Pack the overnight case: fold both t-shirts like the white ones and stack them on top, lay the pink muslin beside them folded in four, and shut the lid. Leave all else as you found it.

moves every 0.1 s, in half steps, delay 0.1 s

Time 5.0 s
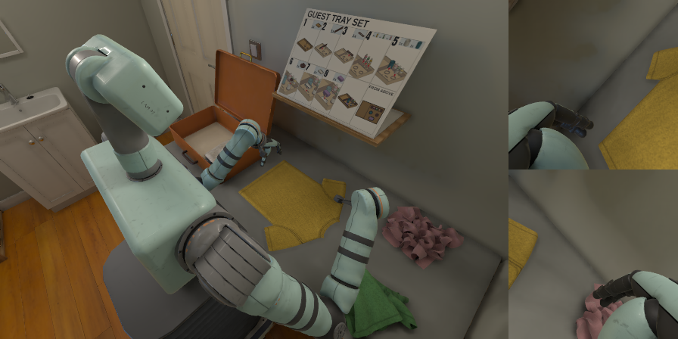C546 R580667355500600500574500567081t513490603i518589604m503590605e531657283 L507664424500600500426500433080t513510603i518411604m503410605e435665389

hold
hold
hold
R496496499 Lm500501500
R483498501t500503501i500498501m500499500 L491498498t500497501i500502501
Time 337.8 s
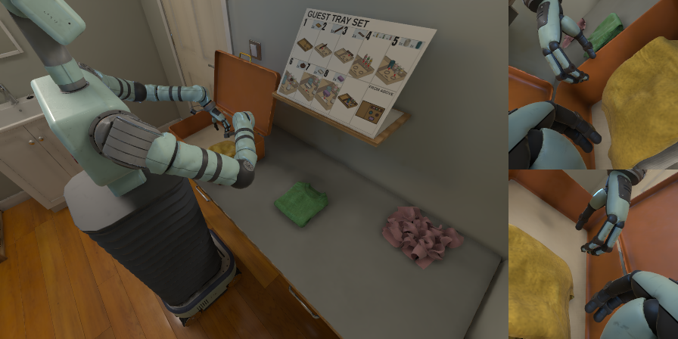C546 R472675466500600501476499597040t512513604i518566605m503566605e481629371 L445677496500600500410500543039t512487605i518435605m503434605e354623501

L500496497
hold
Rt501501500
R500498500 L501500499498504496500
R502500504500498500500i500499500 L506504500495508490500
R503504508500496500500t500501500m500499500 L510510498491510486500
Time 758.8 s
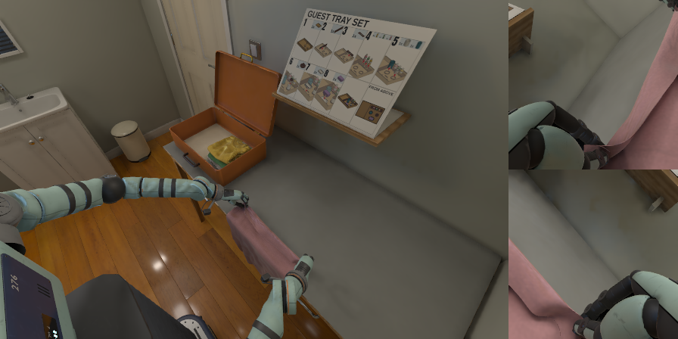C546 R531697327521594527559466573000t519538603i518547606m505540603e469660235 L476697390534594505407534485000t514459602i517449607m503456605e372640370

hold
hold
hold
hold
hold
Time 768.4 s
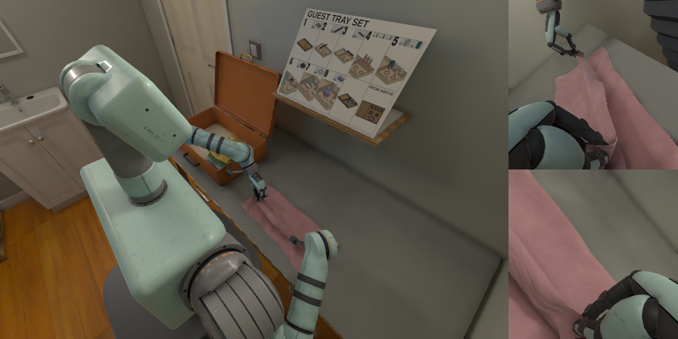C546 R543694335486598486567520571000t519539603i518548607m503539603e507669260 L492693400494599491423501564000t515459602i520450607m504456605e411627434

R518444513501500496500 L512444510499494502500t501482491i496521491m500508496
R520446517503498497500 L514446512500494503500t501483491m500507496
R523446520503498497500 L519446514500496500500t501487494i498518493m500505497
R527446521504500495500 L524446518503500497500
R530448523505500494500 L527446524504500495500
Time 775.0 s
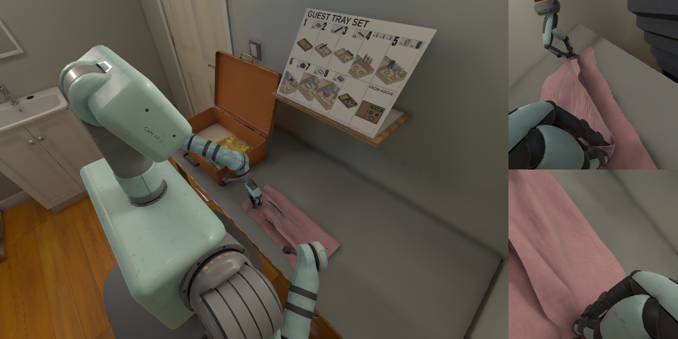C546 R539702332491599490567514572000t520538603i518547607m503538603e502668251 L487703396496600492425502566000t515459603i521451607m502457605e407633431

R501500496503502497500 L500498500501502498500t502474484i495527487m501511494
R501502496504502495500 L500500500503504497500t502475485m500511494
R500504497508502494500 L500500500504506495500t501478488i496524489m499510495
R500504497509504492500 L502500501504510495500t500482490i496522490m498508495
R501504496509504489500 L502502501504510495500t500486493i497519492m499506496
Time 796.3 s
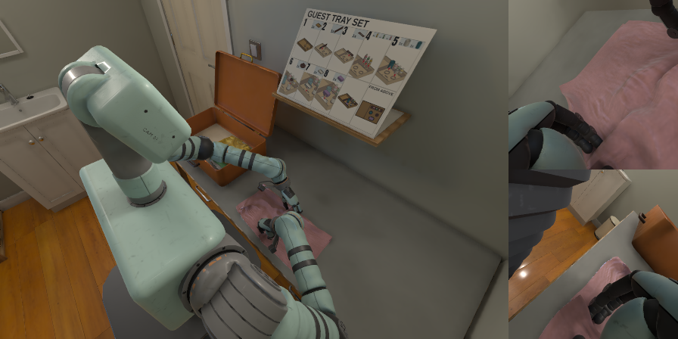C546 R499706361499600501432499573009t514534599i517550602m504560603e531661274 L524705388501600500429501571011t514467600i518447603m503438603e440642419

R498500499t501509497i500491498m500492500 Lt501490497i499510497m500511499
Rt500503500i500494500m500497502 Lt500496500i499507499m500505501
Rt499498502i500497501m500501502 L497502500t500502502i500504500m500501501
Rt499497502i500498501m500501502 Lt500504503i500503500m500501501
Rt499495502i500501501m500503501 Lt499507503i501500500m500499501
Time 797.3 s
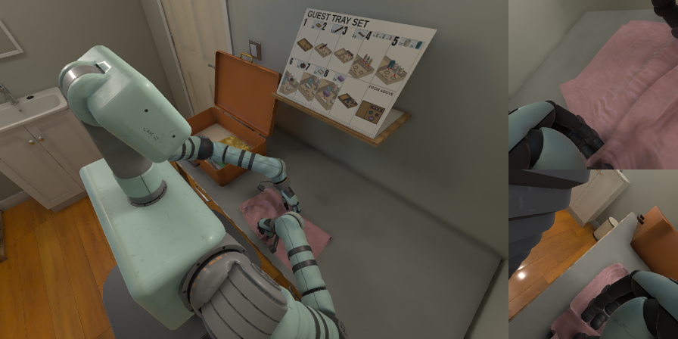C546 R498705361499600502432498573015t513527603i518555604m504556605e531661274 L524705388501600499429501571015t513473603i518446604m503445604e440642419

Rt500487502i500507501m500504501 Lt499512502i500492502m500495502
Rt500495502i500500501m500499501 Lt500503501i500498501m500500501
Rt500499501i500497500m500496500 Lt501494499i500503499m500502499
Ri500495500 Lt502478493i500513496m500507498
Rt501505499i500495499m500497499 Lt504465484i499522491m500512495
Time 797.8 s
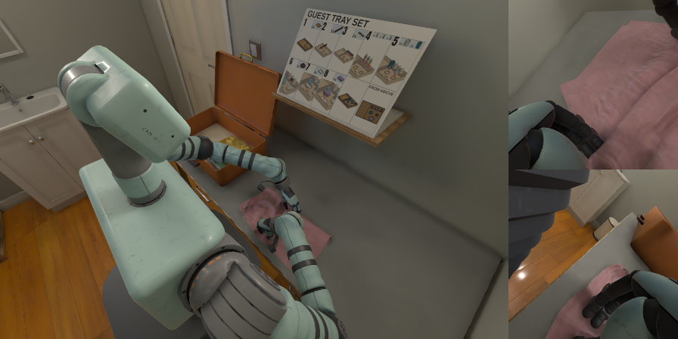C546 R498705361499600502432498573019t513525604i518558605m504557605e531661274 L524705388501600500429501571020t513477604i517445605m503444605e440642419

Rt502518494i499487496m500494498 Lt505466481i499521490m500512495
Rt503528488i499481493m500491496 Lt503479489i500515494m500508498
Rt503528486i499481492m500490496 Lt503478488i500516493
Rt503524486i499483492m500491497 Lt503476486i498518492m501508497
Rt504525484i499481491m500493497 Lt503474484i499520490m501509496
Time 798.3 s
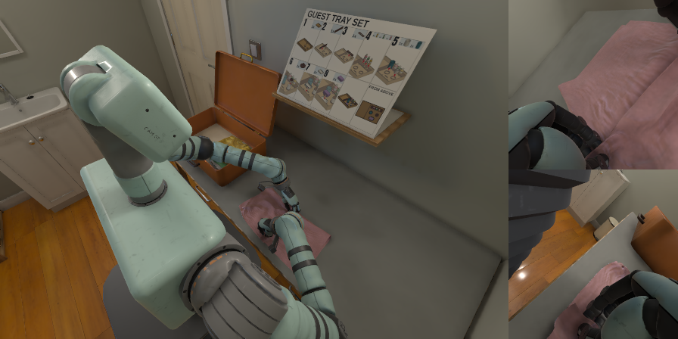C546 R498706361499600502432498573000t514538601i518548603m503548602e531661274 L524705388501600499429501571000t514463601i518451603m503451603e440642419

Rt504526484m501493497 Li499521490m501510496
Rt503526483i498480490m501493497 Lt504473484
Rt504526483i498479490m501493497
Rt504526483i499478490m500492497 Lt504472483i499522489m500510495
Lm500511495
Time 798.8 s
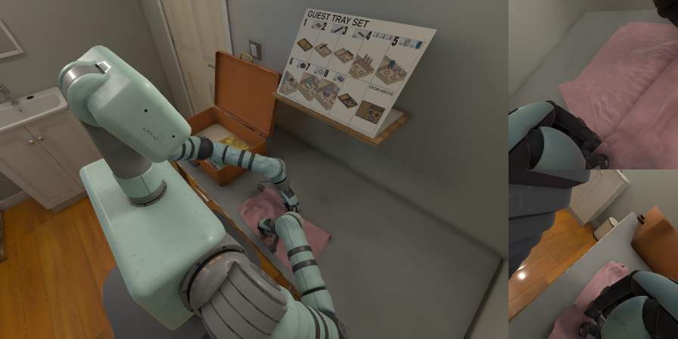C546 R498705361499600502432498573000t514539601i518549604m504545602e531661274 L524705388501600499429501571000t514463601i517451604m503451604e440642419

Rt504527482i498477489m500492496 Lt504472482
Rm501492496 Li498523488
Rt505528482
R500506497t505528482i498477488
Lm502511495
Rm499491496
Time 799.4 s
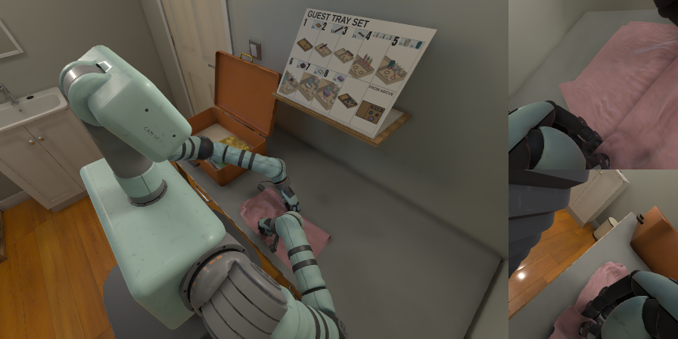C546 R498705362499600502432497573000t513540601i519548604m505545603e531661274 L524705388501600499429501571000t515463601i518451604m502452604e440642419

hold
Ri498476487
Rt505528481
hold
R500502497m501491495 L498502499
R500494497 L498496499
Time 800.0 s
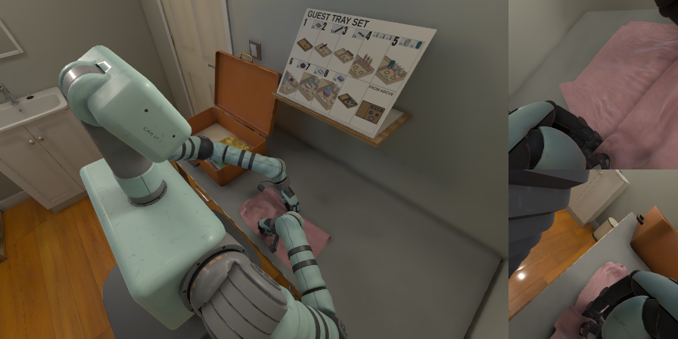C546 R498705362499600502432497573000t513540601i518548604m503545603e531661274 L524705388501600499429501571000t515463601i518452604m505452604e440642419

R500484497 L500484500i498523488
R498474499 L500472500t503471482
R497468497 L498466499i498524488
R497466497e507494504 L498466499t503471481m499511494
R498466499e506494505 L498466499
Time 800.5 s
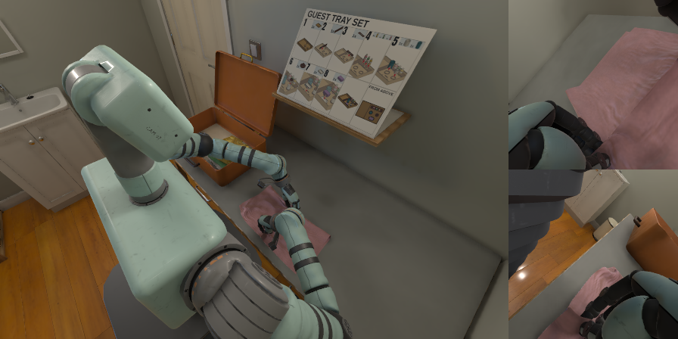C546 R499700361499600502432498573000t513540601i518548604m502544603e533660275 L524700388501600500429501571000t515463602i518451605m505452604e440640421

R497466500 L498466499t503470481i498525487
R498472499m502491495 L500470500
R498478499 L500478500m500512494
R498486499 L498486499t504469480
L498492499i498525486
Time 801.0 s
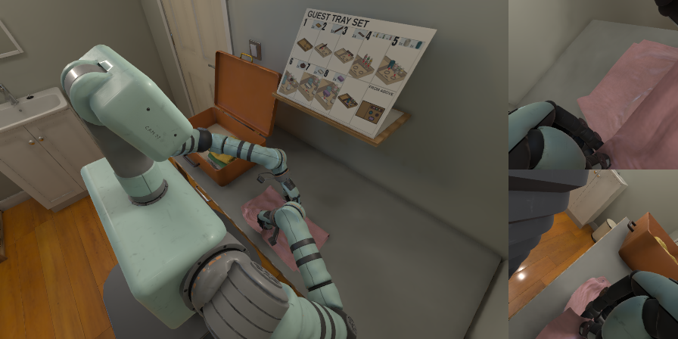C546 R499693362499600502432498573000t513540601i518548604m504545603e535658276 L524693388501600500429501571000t515463602i518452605m504452604e440636424

Lm500513494
hold
Li498526486
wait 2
Lt504468479
hold
R497492497 L498492499
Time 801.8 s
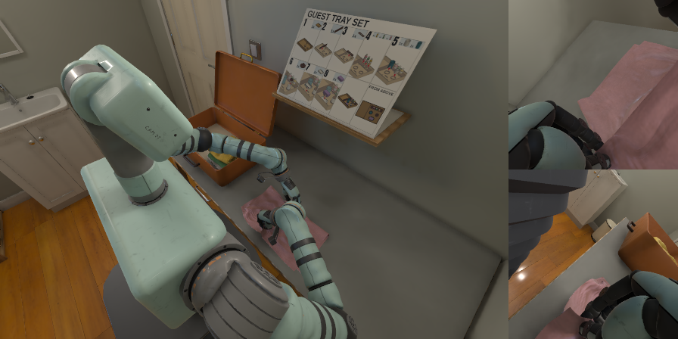C546 R499693362499600502432498573000t513540601i518548604m504545603e536658276 L524692388501600500429501571000t515463602i518452605m502453604e440636424

R497478497 L498478499
R500466497502500501500 L500464500498500499500
R500454497503500503500 L499454502497500497500
R498446499503502503500 L499446502497500497500
R498442499505502504500e516486509 L500442500497500497500
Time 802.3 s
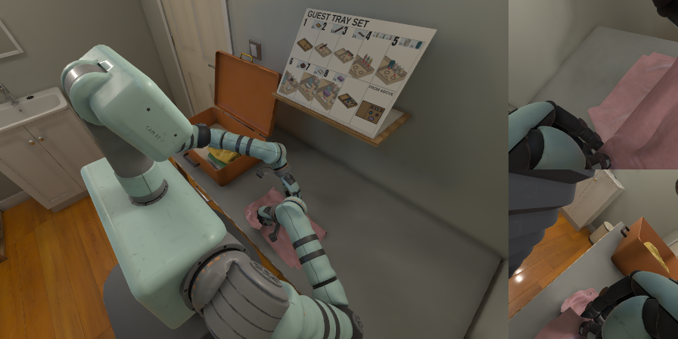C546 R499683362498600503433496574000t513540601i518548604m504545603e540655277 L524683388502600498430503571000t515463602i518452605m502453605e439631427

R497442497e516486509 L500442500497500497500
R498444499502500504500e519484511 L500442500
R500444497502502504500 L499440502497500497500
R500442497505502504500 L499442502
R497444497 L499442502497500497500
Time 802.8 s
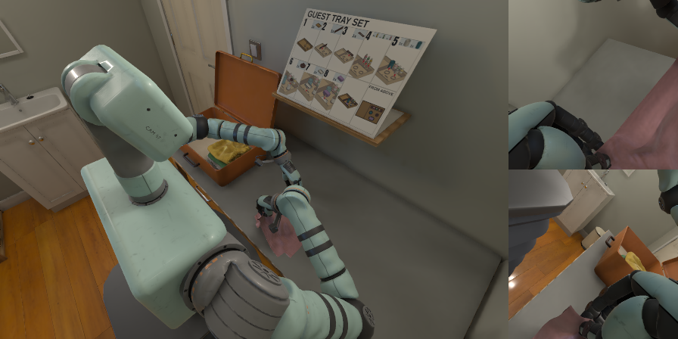C546 R499669361495600506434492574000t513540601i518548604m504545603e544651279 L524669389504600496430506571000t515463602i518452605m502453605e439626431

R497444497503500503500 L500442500497500497500
R498442499505502504500 L500442500497500497500
R498444499505502504500e518478513 L500442500497500497500
R497450497e515480513 L500446500497500497500
R498462496500500503500e512484510 L499458502
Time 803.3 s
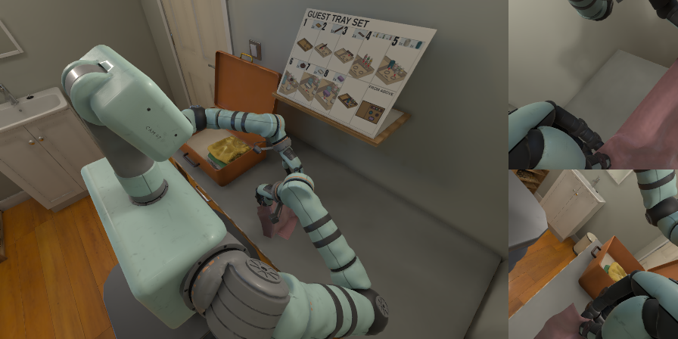C546 R499653362492599510435487575000t513540601i518548604m504545603e551643284 L524653389507600493430510571000t515463602i518452605m502453605e438617434

R498474499 L499474502
R498488499502500501500 L500488500
hold
hold
hold
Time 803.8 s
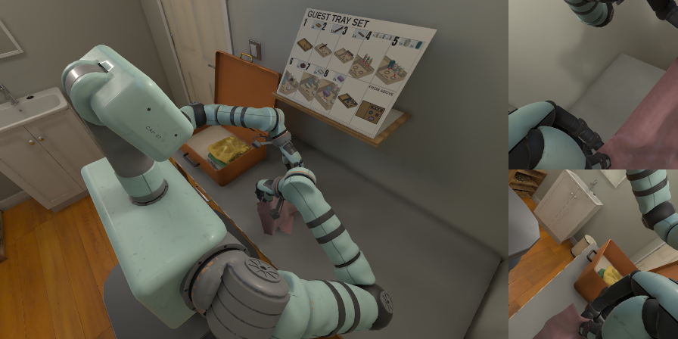C546 R499650362491599510435486575000t513540601i518548604m504545603e552641285 L524650389507599493430510571000t515463602i518452605m502453605e439615435

hold
hold
hold
hold
hold
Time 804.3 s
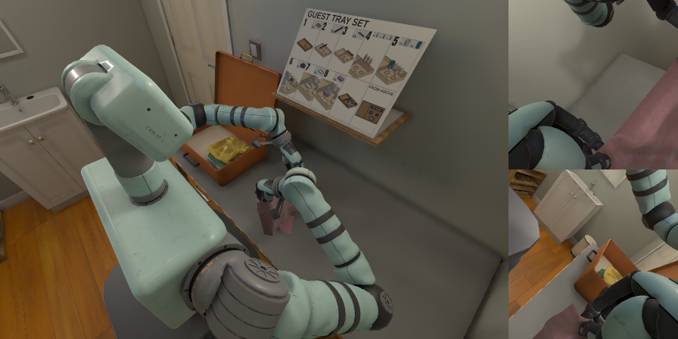C546 R499650362491599510435486575000t513540601i518548604m504545603e552641285 L524650389507599493430510571000t515463602i518452605m502453605e439615435

hold
hold
hold
hold
hold
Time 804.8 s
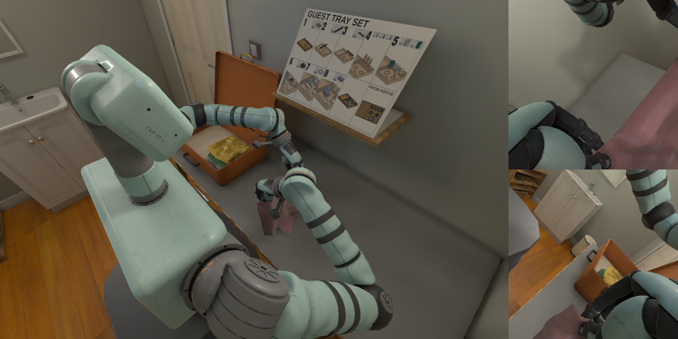C546 R499650362491599510435486575000t513540601i518548604m504545603e552641285 L524650389507599493430510571000t515463602i518452605m502453605e439615435

hold
R488504508500502500500 L492504509502500501500
R479512519 L484512518503500503500
R470520529498502499500 L475520526505498504500
R463526537500504497500 L468526534508498507500
R462530538500504497500 L469528536508500507500
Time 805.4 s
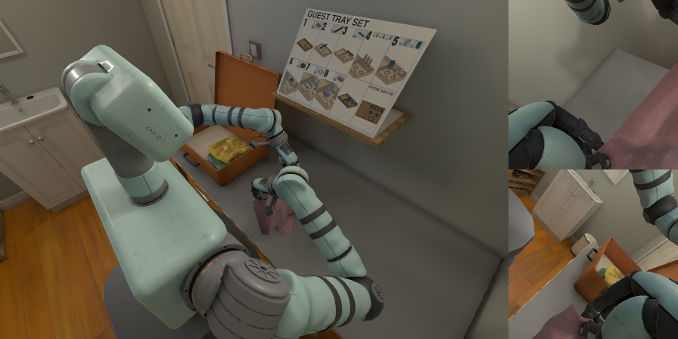C546 R494653367491599509436487576000t513540601i518548604m504545603e550643289 L520654393505600495430507571000t515463602i518452605m502453605e435616436

R463534537498504499500e461526535 L470530535506500508500
R466534534e460528528 L470534532506500508500
R467536532501502498500 L471536530508500507500
R468540531504502501500 L472538529508498507500
R471542530505502504500 L474540530508498507500
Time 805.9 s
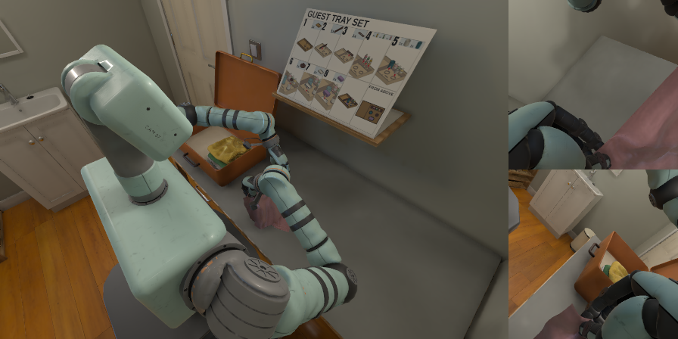C546 R485663377493599509438488577000t513540601i518548604m504545603e540649298 L512663402498600501430498571000t515463602i518452605m502453605e428617437

R472544529505502504500 L474544530508500507500
R472546526506500502500 L472544529508500507500
R472548526506500502500 L474546527506500505500
R473548525506500502500 L476546527507500504500
R475548526507500504500 L475544526509500505500
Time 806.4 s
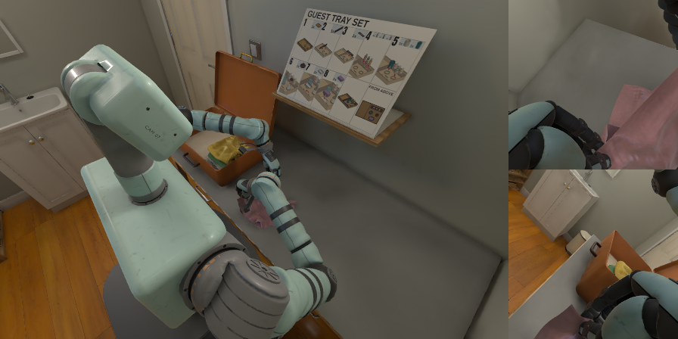C546 R477677386489599513438483577000t513540601i518548604m504545603e529657300 L504678412493599508430489570000t515463602i518452605m502453605e422621436

R475548526506500505500 L475544526508500507500
R473548525505500504500 L476546524508500507500
R475548523506502502500e459518504 L478546523508500507500
R475548523507502504500 L478546523508500507500
R475548523507500504500 L478544523508500507500
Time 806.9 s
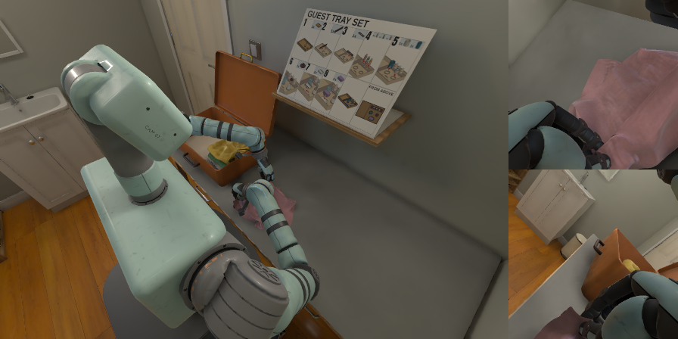C546 R471689393485597517440477576000t513540601i518548604m504545603e521660302 L498690419487598514431481570000t515463602i518452605m502453605e419624435

R476548524507500504500 L478544523509500505500
R478546523505500504500 L478542523509500505500
R480538517503500503500 L481534518506500505500
R485524511504500501500 L487522512
R493512505 L493508505502500501500
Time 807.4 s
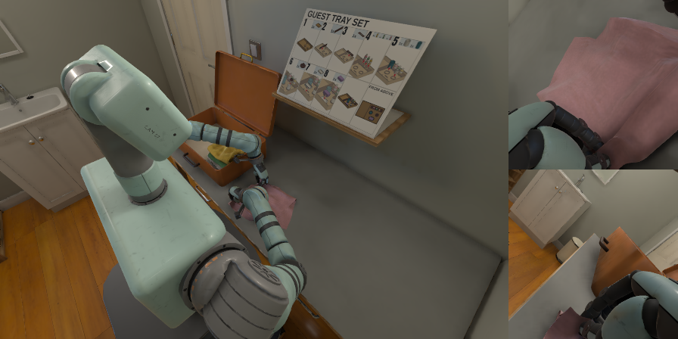C546 R465701400482596521440472575000t513540601i518548604m504544603e513661306 L492702426482596520432474568000t515463602i518452605m502453605e418629433

L500500500
hold
hold
Rt504526484i498478489m500491496
Rt503520489i498482492m500494497 Lt502475486i498521490m502510495
Rt502517492i498484494m500495498 Lt499493497i499508497m501502499
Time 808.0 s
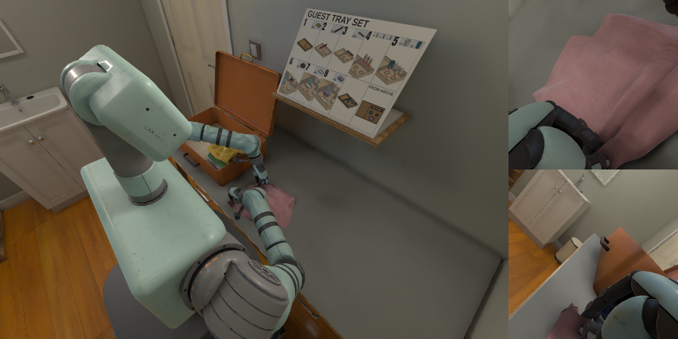C546 R465702401482596522440472575000t513540601i518548605m504544604e512661306 L492702426482596520432473568000t515463602i518452605m502453605e418629433

Rt501511495i498488496m499498499 Lt498506502i499500500m501498501
Rt500499500i499496498m499502500 Lt497508502i499499500m500497500
Rt500491502i502500500m499505501 Lt497508502i500498500
Rt499490503i500501500 Lt498506501
Rt499490502 Lt500502500i500499500
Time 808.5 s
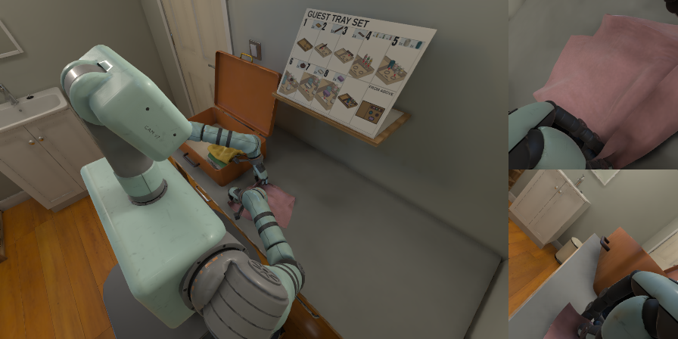C546 R465702401482596522440472575000t513537602i518548605m503547604e512661306 L492702426482596520432473568006t513470605i517451605m504451605e418629433

Ri500503500m500503501 Lt500502500i500498500m500498500
Rt500496500i500503500m500503500 Li500498500
hold
hold
Rt500498500i500502500m500503500 Lt500502500i500498500m500498500
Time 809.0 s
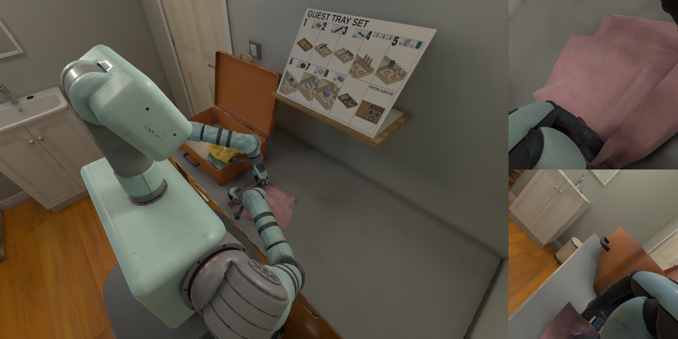C546 R465702401482596522440472575013t513526604i518552605m503552605e512661306 L492702426482596520432473568012t512473605i518448605m504448605e418629433

R498496499t500498500i500503500 Lt500503500i500497500m500497500
Rt500498500 L500496497
R500496497
Rt500497500i500502500m500503500 Lt501502500i500498500m500498500
Ri500502500 Lt501503500i500497500m500497500
R500496497i500502500 L500496497
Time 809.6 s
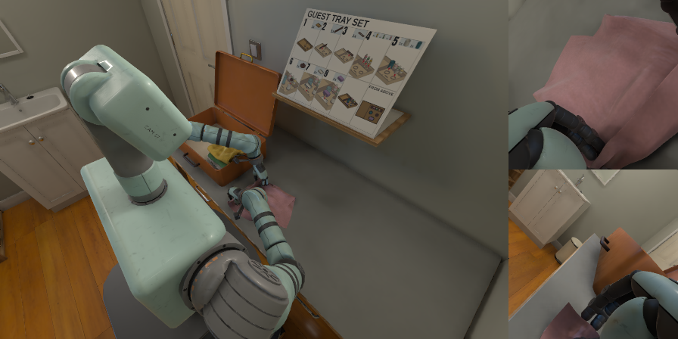C546 R465702401482596522440472575020t512523604i518556605m503556605e512661306 L492702426482596520432473568019t513477605i518445605m504445605e418629433

Lt500501500
Rt500497500i500503500m500502500 Lt500502500i500498500m500498500
R500496497m500503500 Lt500503500i500498500m500497500
L500494497i500498500
hold
R500494497t501497500i500502500m500502500 L498494499t500502500i500498500m500499500
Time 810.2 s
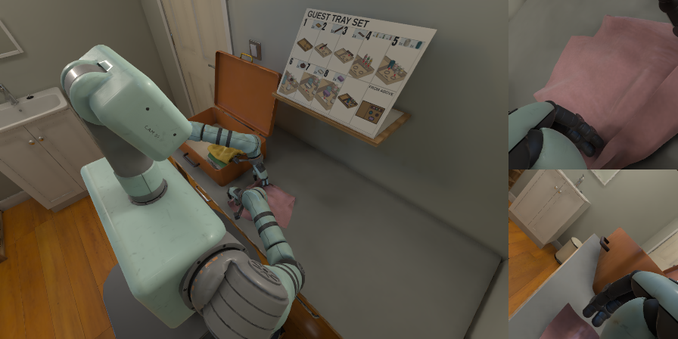C546 R465702401482596522440472575027t512520604i518559605m503560605e512661306 L492702426482596520432473568028t513481605i518441605m504440605e418629433

R500486497498502499500i500503500m500503500 L500486497500500497500t500503500i500497500m500498500
R500472497494506498500m501502500 L501472498497500495500t500502500i500498500
R501454496493508496500t500496500i500504500m501504500 L503454497492500493500t500504500i500496500m500496500
R502444494492508493500t500497500i500502500m500502500 L505444497491500492500t500502500i500498500m500498500
R505456491494510495500t500496500i500503500m500503500 L507458495494498492500t500503500i500497500m500497500
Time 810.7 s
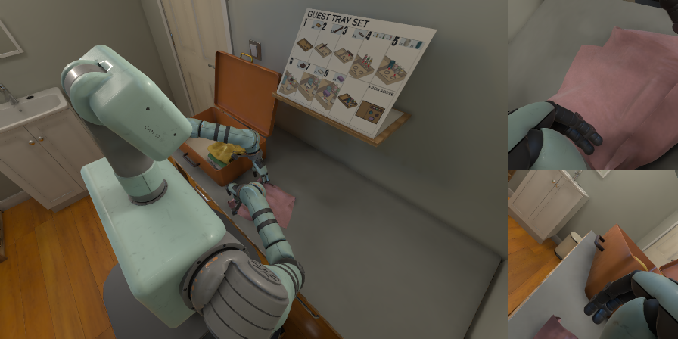C546 R465695400485597518443476579035t513516604i518563605m504564605e512661307 L493695426486598516431479569035t513484605i518437605m504437605e416626434

R506474490494512498500 L508476494494498495500
R510486485496514499500 L509488492495498496500
R513490482498516499500 L511492494495496496500
R518490479498516499500 L512494492495496496500
R521490476498516499500 L511494491498498496500
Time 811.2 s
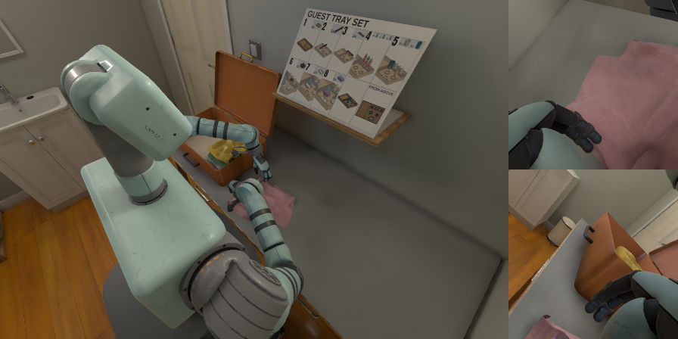C546 R469689396490598516455481587040t513513604i518566605m504566605e511663303 L496690424491599511428486568039t512486605i518435605m504435605e415625435

R524492473498516499500 L512494489498498496500
R527494468498516499500 L513494488495496496500
R530494465498516499500e510508467 L515494489495496496500
R534492463496516499500e525502468 L516496487497496497500
R538494459496516499500e523502464 L517496486497496497500
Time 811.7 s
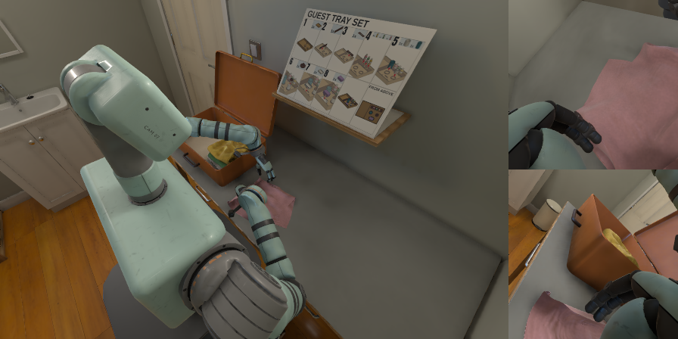C546 R477688388493599515469483594040t513513604i518566605m504566605e513666293 L500689422494600507426491566039t512486605i518435605m504435605e416626434

R541494456498516499500e528502458 L517496486498498496500
R543494453498514499500 L519494484498498496500
R547494448497514500500 L519494484495496496500
R551496447496516499500 L520496483495496496500
R554496444497516497500 L520496480498498496500
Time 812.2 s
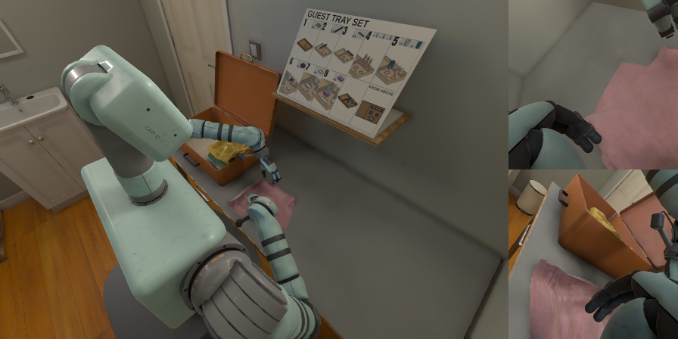C546 R490687375496599514483486597040t513513604i518566605m504566605e519666279 L505689418497600504423496564039t512486605i518435605m504435605e419628433

R558496442498516499500 L521496481498498496500
R561498439498516499500 L523496480497496497500
R565498434497516497500 L525496480495496496500
R567498431496516499500 L525498480497496495500
R569498430497516500500 L525498480498496496500
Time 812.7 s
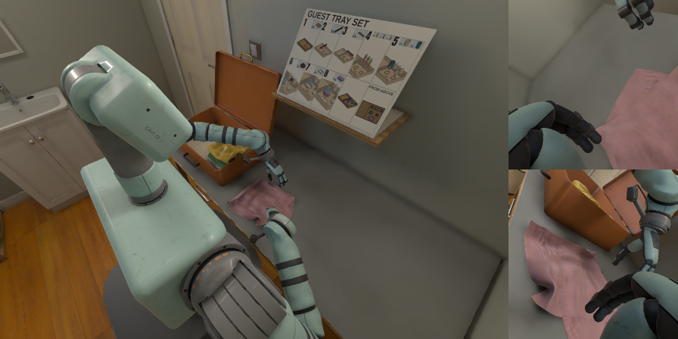C546 R508687358499599512498488599040t513513604i518566605m504566605e524663260 L512689413501600500421500562039t512486605i518435605m504435605e424631432

R567498431498514499500 L524496478497498497500
R555498442497512497500 L520496480497498497500
R538498459497508497500 L513496488
R518498479498504499500 L505498494
hold
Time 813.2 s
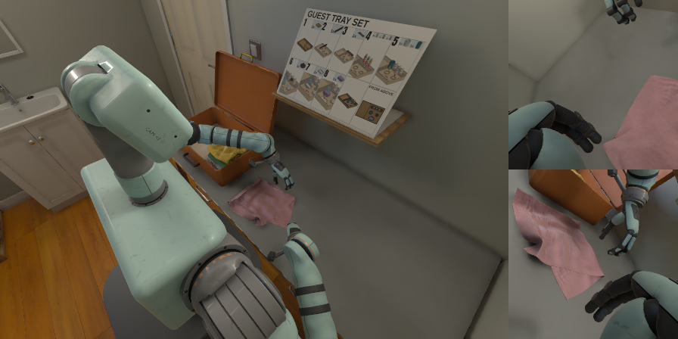C546 R521687345501599511507489599040t513513604i518566605m504566605e528657246 L517689409502600499420502560039t512486605i518435605m504435605e427632430

hold
hold
hold
hold
L507502495i500501500
L514508493t500498500i500502500m500502500
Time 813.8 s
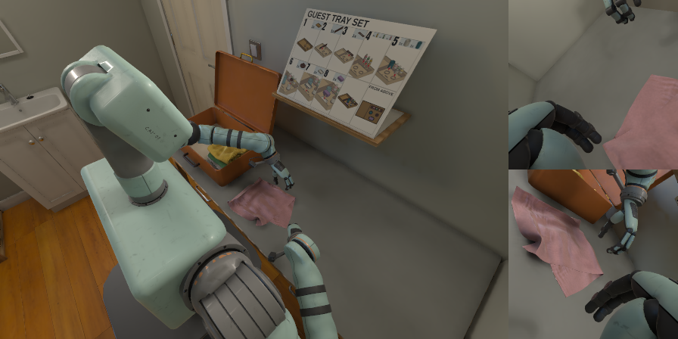C546 R521687345501599510507490599040t513513604i518566605m504566605e528656245 L517689409502600499420503560039t512486605i518435605m504435605e428632430

L518514492500502500500t500494499i500503500m500501500
L522518490500504500500t500497500m500502500
L519522490500504500500t500494499i500504499m500502500
L515524492t501486497i500510498m500505499
L510524495500502500500t500501500i500501500m499500500
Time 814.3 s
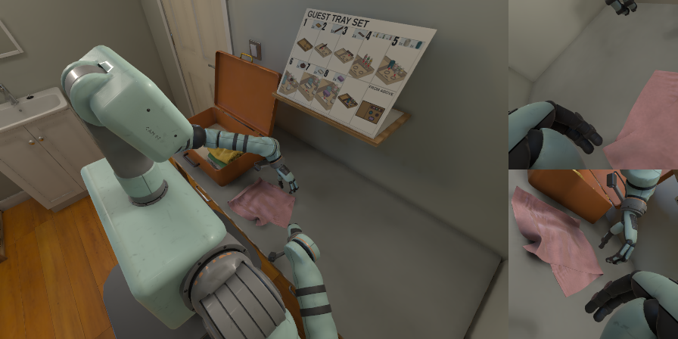C546 R521687345501599510507490599040t513513604i518566605m504566605e528656245 L522694407502600498422503562032t513482604i518438605m504437605e434635427

L505524497t501494499i500504500m500503500
L503528497t500507502i500496501m500500501
L501528496t500505501
L500522497
L500514500
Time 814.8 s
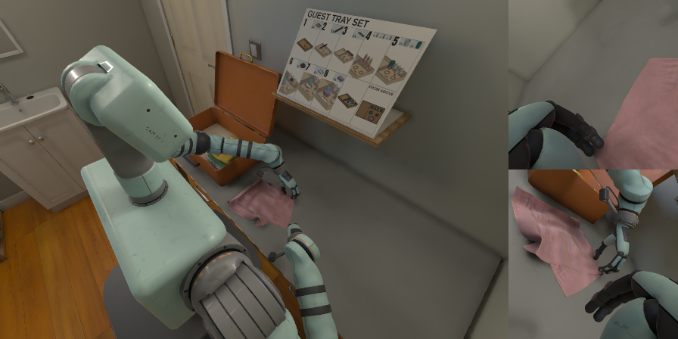C546 R521687345501599510507490599040t513513604i518566605m504566605e528656245 L524703406502600498422503563028t513481605i518440605m503439605e437640423

L497508500t500501500
L498500499
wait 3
L498500499
L498502499t500501500
L497502500
hold
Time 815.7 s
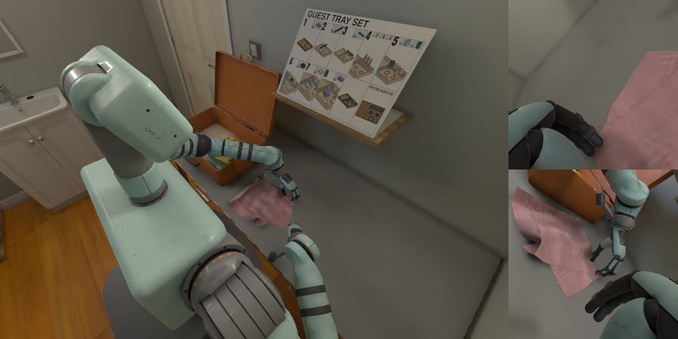C546 R521687345501599510507490599040t513513604i518566605m504566605e528656245 L524705406502600498422502563029t513482604i518440605m503439605e438640422

hold
L498504499
hold
Lt500502501
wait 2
L496498499500502500500
L494494498
L493494496t500502500
L490496494
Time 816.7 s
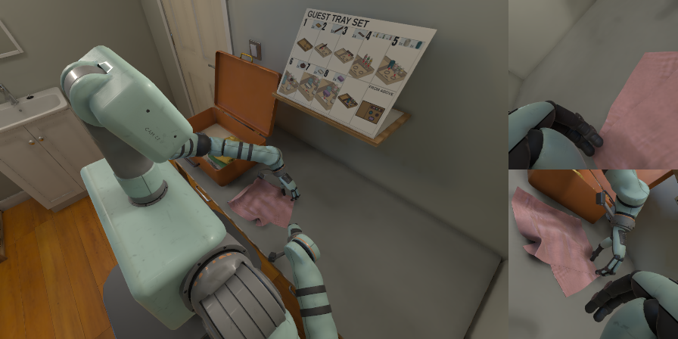C546 R521687345501599510507490599040t513513604i518566605m504566605e528656245 L524704406501600499423502564030t512482605i518439605m503439605e437640422

L491504495t500500499
L495510496t500499500
Lt501499500
L498508499
hold
